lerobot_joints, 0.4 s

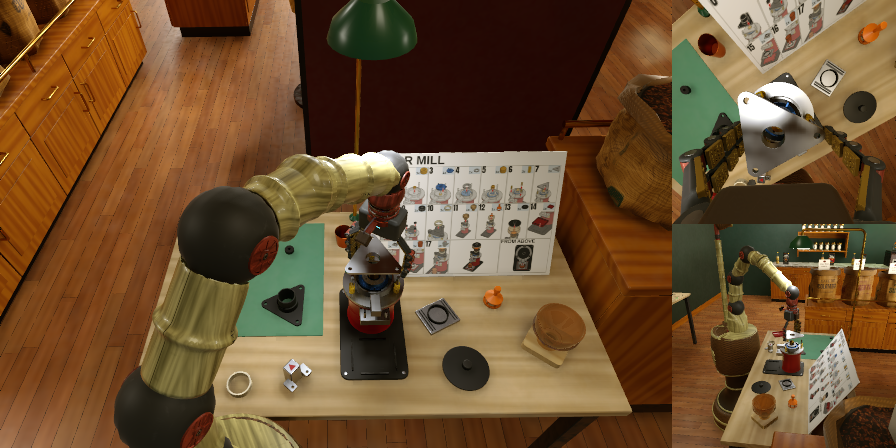R joints 63 6 26 90 0 58 -4, 283 -496 245, 0 0 -100, -85 -52 0, 116. Torso joints 144. Base. Camera -230 -119 1084, 59 -31 -75, -47 -88 -1
{"j1.pos": 63.0, "j2.pos": 6.4, "j3.pos": 25.6, "j4.pos": 89.6, "j5.pos": -0.3, "j6.pos": 58.2, "j7.pos": -4.2, "grip.pos": 88, "t1.pos": 144.1, "forward.pos": 0.0, "left.pos": 0.0, "turn_left.pos": 0.0}

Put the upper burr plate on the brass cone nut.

{"j1.pos": 63.6, "j2.pos": 7.2, "j3.pos": 25.9, "j4.pos": 89.2, "j5.pos": -0.2, "j6.pos": 57.6, "j7.pos": -5.8, "grip.pos": 80, "t1.pos": 144.2, "forward.pos": 0.0, "left.pos": 0.0, "turn_left.pos": 0.0}
